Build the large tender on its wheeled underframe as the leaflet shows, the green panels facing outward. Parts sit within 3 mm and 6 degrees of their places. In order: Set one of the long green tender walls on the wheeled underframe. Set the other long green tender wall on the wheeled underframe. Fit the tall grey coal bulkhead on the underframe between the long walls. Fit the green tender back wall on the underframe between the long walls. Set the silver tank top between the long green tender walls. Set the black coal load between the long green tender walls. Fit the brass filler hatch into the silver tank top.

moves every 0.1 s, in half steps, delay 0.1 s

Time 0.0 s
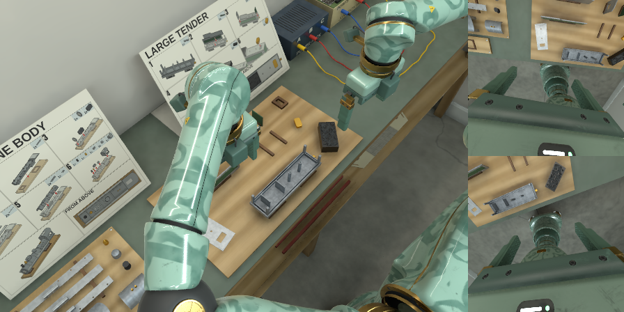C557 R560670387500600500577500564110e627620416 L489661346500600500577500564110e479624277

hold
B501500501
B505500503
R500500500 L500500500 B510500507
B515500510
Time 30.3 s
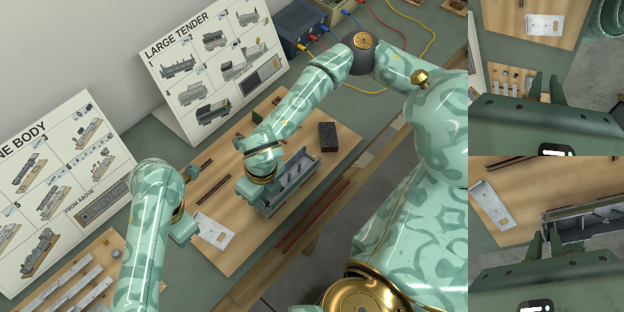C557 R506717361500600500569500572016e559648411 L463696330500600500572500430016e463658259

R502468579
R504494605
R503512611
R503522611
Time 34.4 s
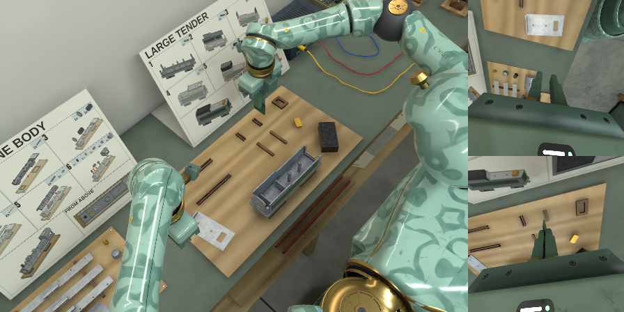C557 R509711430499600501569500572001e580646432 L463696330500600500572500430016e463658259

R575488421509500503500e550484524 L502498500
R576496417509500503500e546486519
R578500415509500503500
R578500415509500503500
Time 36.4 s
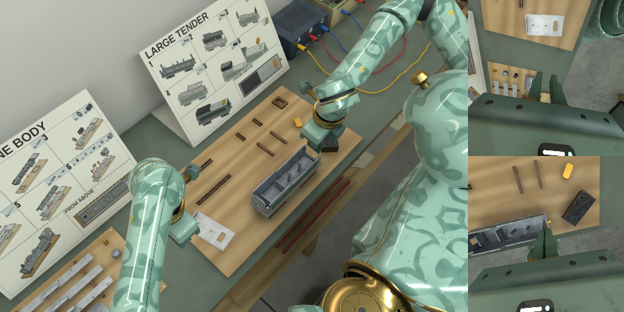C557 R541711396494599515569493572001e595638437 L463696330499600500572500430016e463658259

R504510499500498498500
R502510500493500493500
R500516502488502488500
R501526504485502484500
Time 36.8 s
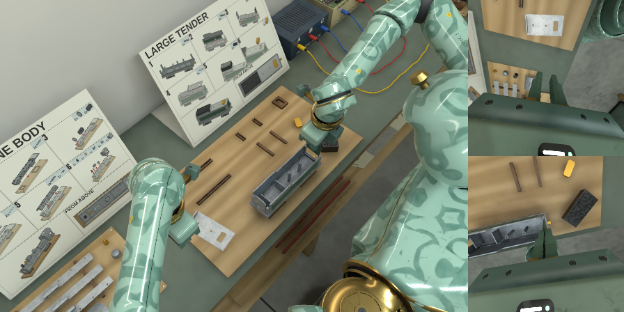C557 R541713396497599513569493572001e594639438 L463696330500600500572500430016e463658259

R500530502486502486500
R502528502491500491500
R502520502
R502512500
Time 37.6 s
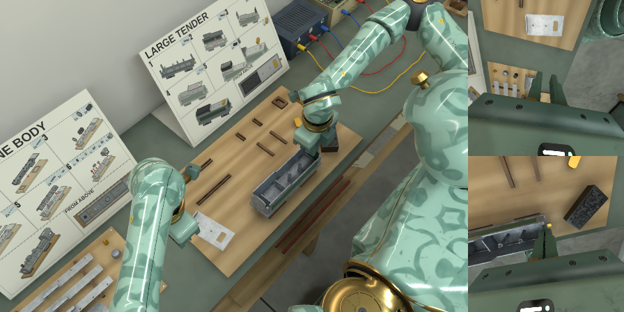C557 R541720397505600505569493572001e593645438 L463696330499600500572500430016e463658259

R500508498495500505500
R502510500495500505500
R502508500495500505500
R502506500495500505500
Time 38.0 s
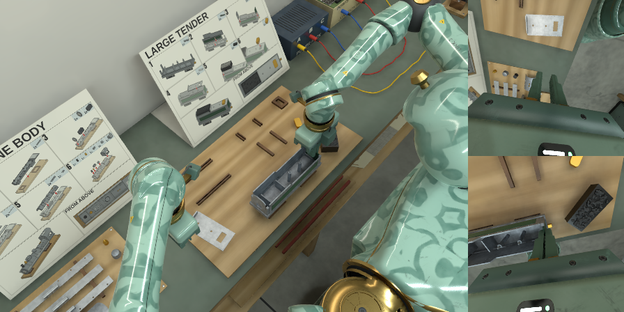C557 R541722397502600502569498572001e595647440 L463696330500600500572500430016e463658259

hold
hold
hold
R502502500
R502502500500500500515
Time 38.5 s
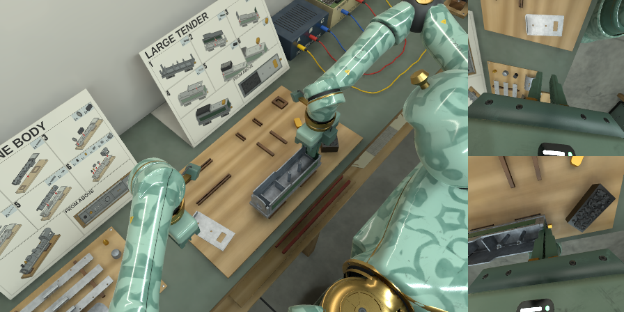C557 R541722397500600500569500572001e597648441 L463696330499600500572500430016e463658259

hold
hold
hold
hold
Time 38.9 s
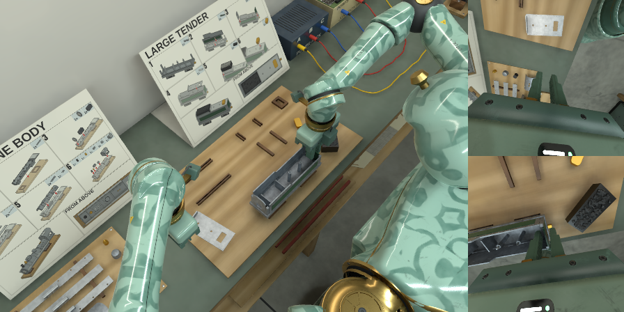C557 R541722397500600500569500572016e597648441 L463696330500600500572500430016e463658259

hold
R503470504 L501520516500496500504
R506440509 L502542536500492500500
R523426529 L503564556500490500500
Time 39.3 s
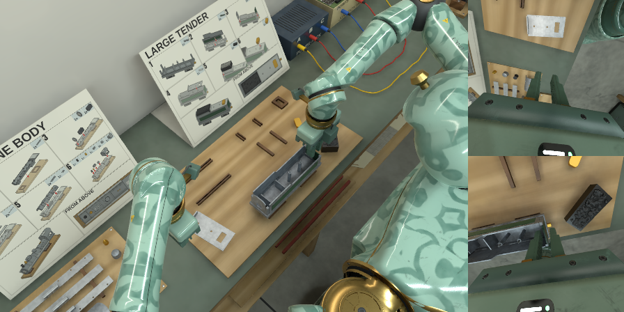C557 R542718398500600500569500572016e597647441 L463699332500600500573500432020e462658260

R540432550 L502576566500488500500
R558444572 L503582572500486500500
R565456581 L503582572500486500500
R568464584 L503578568502486502500
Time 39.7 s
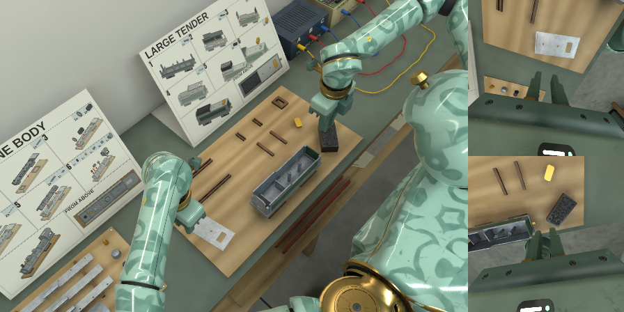C557 R550705409500600500569500572016e612639442 L463715346500600499579499439020e460665272

R566466585 L501570561502488502500
R563466581 L501554546502492502500
R559468576500500500500 L501536532502494500500
R547476557 L501516516
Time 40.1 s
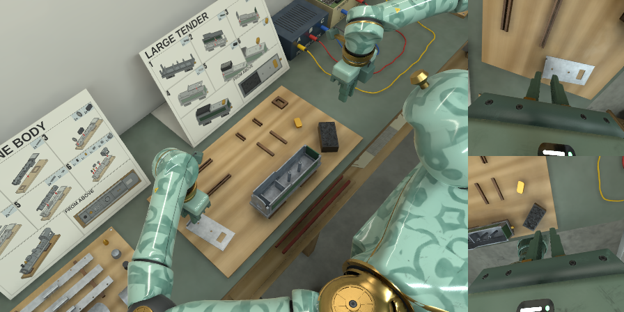C557 R565698429499600500569501572016e637639442 L463729357500600499584499445020e461674285

R533484539
R515492520 L500500500500500502500
R505498507
hold
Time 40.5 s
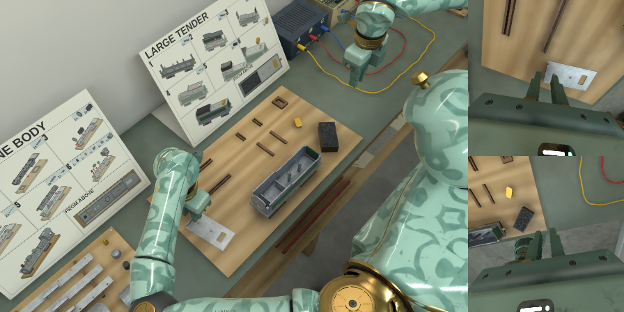C557 R569695434500600500569501572016e642639441 L463730358500600499584500446020e461675286

hold
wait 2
L500510500
L500522500
L500524500
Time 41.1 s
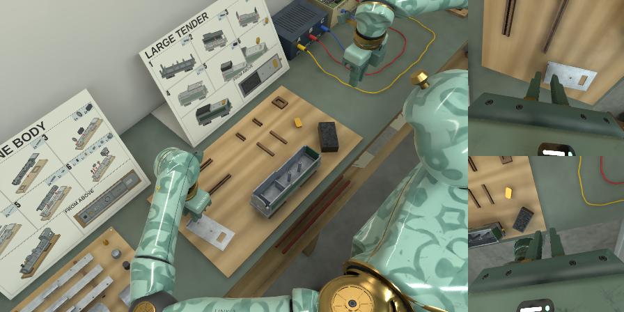C557 R569696434500600500569500572016e642639441 L463730358500600500584500445020e461675286

L500518498
L500510498
L500506500
hold
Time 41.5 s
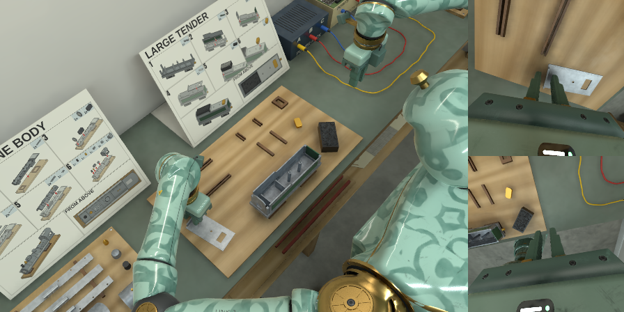C557 R569696434500600500569500572016e642639441 L463734358500600499584500445020e461678286

L502502500
L502500498500500500480
hold
hold
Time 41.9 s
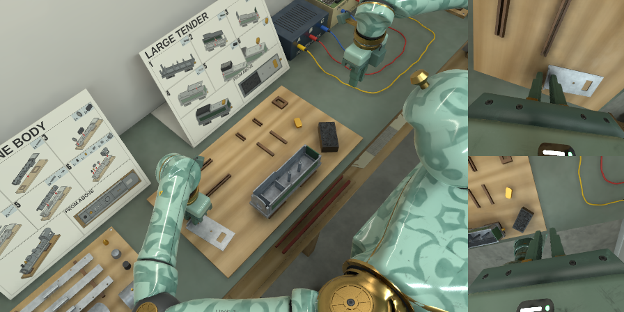C557 R569696434500600500569500572016e642639441 L463735358500600499584500446002e462678286

hold
hold
hold
hold
L500472500
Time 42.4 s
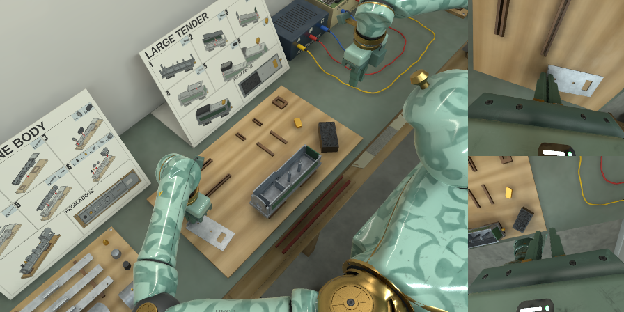C557 R569696434500600500569500572016e642639441 L463735358500600499584500446002e462678286

L502442500
L502414500
L508404501500496500500
L532414509500478500500
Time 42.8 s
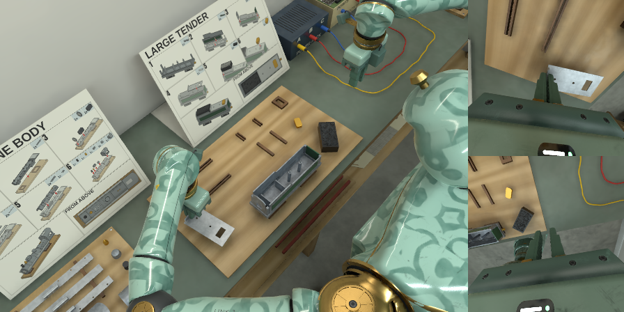C557 R569696434500600500569500572016e642639441 L463725358499600500584501446002e460672286

L560434519500460500500
L581464528498446498500
L592486532500440498500
L596498531500436498500
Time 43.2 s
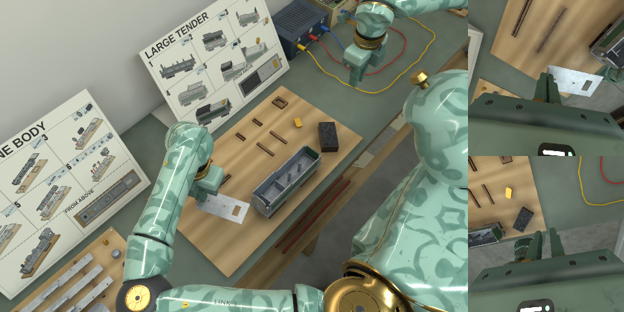C557 R569696434500600500569500572016e642639441 L474711362499600500595501468002e460662291

L596498531500434498500
L596498531500434498500
L598500533500436500500e523472571
L598500533500434500500e528474573
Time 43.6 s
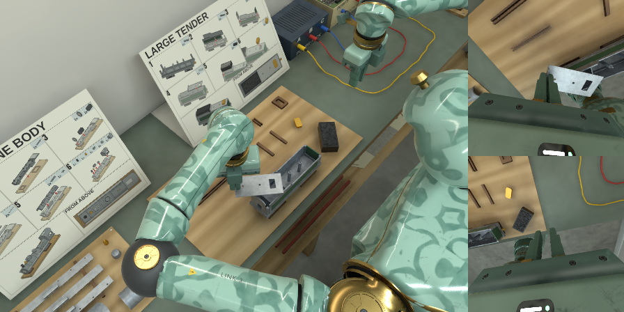C557 R569696434500600500569500572016e642639441 L494711369499600500599501514002e462655304

L594498532502436500500
L590502528502440498500
L581506528502446498500
L556514520502460500500
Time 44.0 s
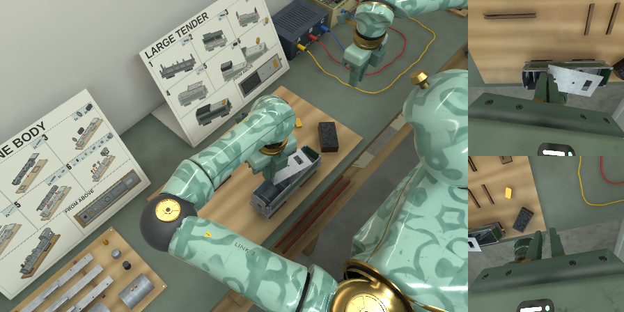C557 R569696434500600500569500572016e642639441 L513711376499600500582501557002e469649319

L532520511502478500500
L513514504500490498500
hold
hold
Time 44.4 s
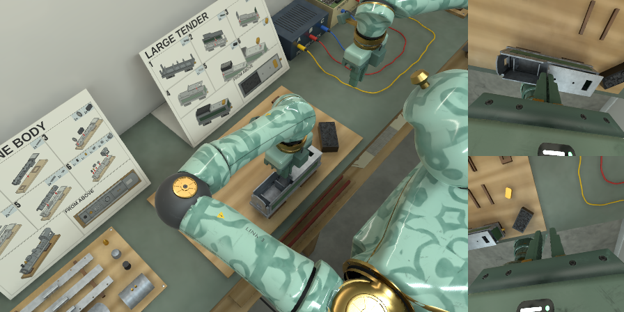C557 R569696434500600500569500572016e642639441 L522715379499600500570501572002e474648326

hold
L500502500504502499500
L500506502
L500508500
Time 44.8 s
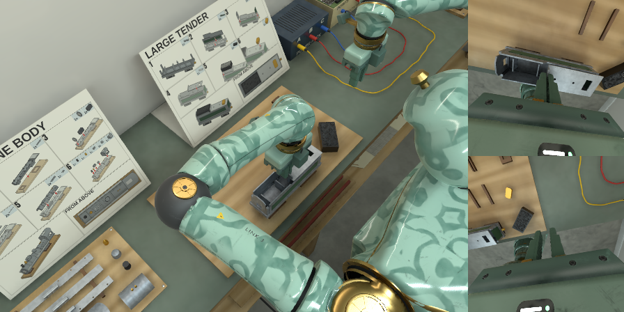C557 R569696434500600500569500572016e642639441 L522715379500600501570499571002e474648326

L500508500
L500506500
L500506500
L500506500
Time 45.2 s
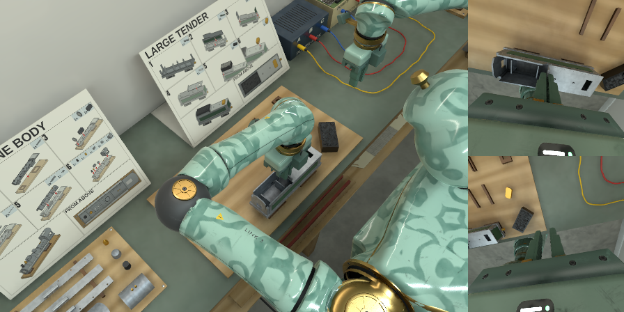C557 R569696434500600500569500572016e642639441 L522717379500600501570499571002e473650326

L500504500
hold
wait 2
L500500500502500500510
L500500500502500500508
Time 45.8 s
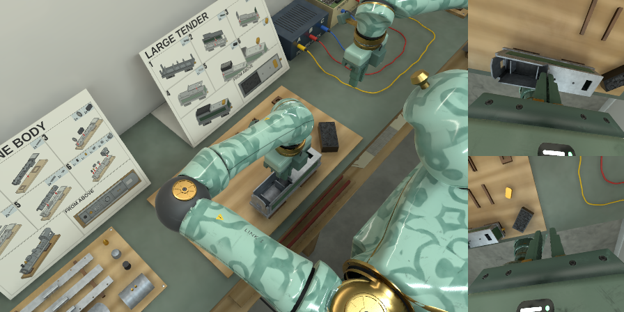C557 R569696434500600500569500572016e642639441 L522718379500600501570499571002e473651326

hold
hold
hold
hold
R492516487500514500540 L499472496
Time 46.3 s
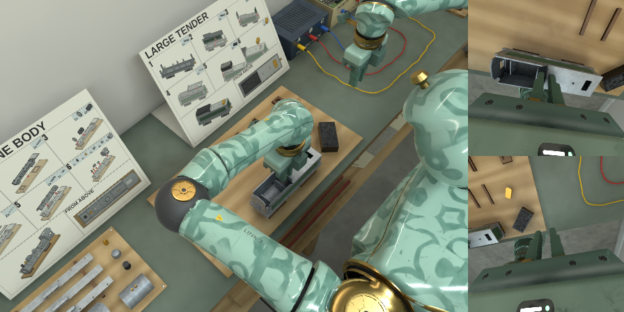C557 R569696434500600500569500572016e642639441 L522718379500600502570499571010e473651326

R482536476500528500540 L493444493e498468488
R472556466500544500534 L472434474
R467566459500554500500 L446442454498500500500
R465572455500558500500 L428458439
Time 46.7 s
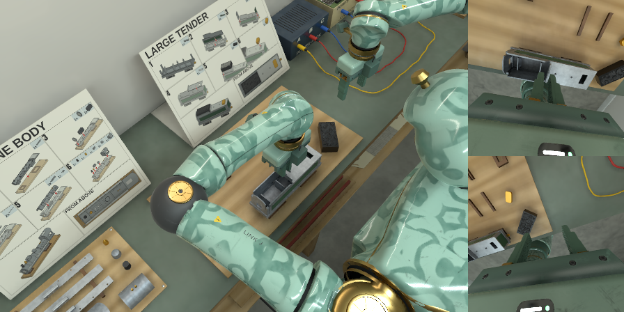C557 R566702430500600500581500558062e638641442 L519709377500600502570499571010e472645322

R465572455500560500500 L418472430
R467566459500556500500 L416482428
R470558462500548500500 L414484427e471512395
R478544473500536502500 L414486429
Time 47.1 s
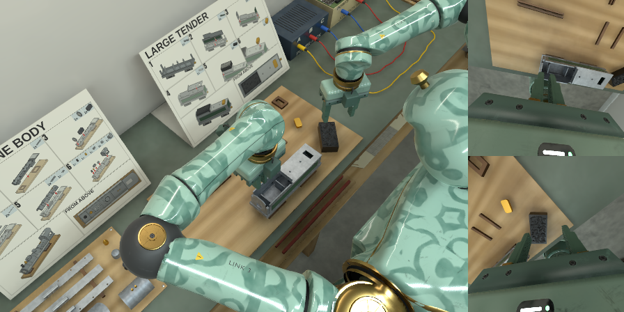C557 R558717421501600500598499521062e626648445 L503702364500600502570499571010e464642302

R485530482500526502500 L414486427
R494514491 L416484428
R499504496 L416484428
R502498498500500500500 L418484432
